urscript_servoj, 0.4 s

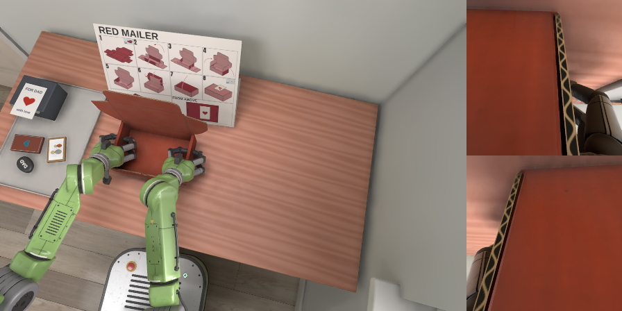R joints -15 -12 16 94 143 68 94, 561 -138 19, 68 -9 -73, 8 100 -5, 15, tips 19 -16 128, 18 15 128, -18 8 126, -18 -15 129. L joints -18 -5 8 96 149 68 89, 571 86 20, 68 -3 -73, 5 100 0, 5, tips 17 13 129, 18 -9 125, -18 -9 126, -18 12 130. Torso joints 717. Base. Camera 289 -316 981, 29 4 -96, 15 -99 1
servoj([-0.2565, -0.2048, 0.2803, 1.6325, 2.5031, 1.1871, 1.6385]) # right
rq_move(224) # right
set_thumb([0.019, -0.016, 0.128]) # right
set_index([0.018, 0.015, 0.128]) # right
set_middle([-0.018, 0.008, 0.126]) # right
set_ring([-0.018, -0.015, 0.129]) # right
servoj([-0.3150, -0.0809, 0.1326, 1.6812, 2.6027, 1.1902, 1.5582]) # left
rq_move(244) # left
set_thumb([0.017, 0.013, 0.129]) # left
set_index([0.018, -0.009, 0.125]) # left
set_middle([-0.018, -0.009, 0.126]) # left
set_ring([-0.018, 0.012, 0.130]) # left
set_torso([0.717])
set_base([0.000, 0.000, 0.0000])

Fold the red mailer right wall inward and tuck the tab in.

servoj([-0.2337, -0.2152, 0.2426, 1.6161, 2.5758, 1.0549, 1.6285]) # right
rq_move(204) # right
set_thumb([0.018, -0.020, 0.129]) # right
set_index([0.018, 0.021, 0.129]) # right
set_middle([-0.018, 0.014, 0.128]) # right
set_ring([-0.018, -0.013, 0.128]) # right
servoj([-0.3165, -0.0806, 0.1203, 1.6725, 2.6123, 1.1406, 1.5824]) # left
rq_move(255) # left
set_thumb([0.018, 0.003, 0.122]) # left
set_index([0.018, -0.002, 0.121]) # left
set_middle([-0.018, 0.007, 0.117]) # left
set_ring([-0.018, -0.009, 0.115]) # left
set_torso([0.716])
set_base([0.000, 0.000, -0.0001])
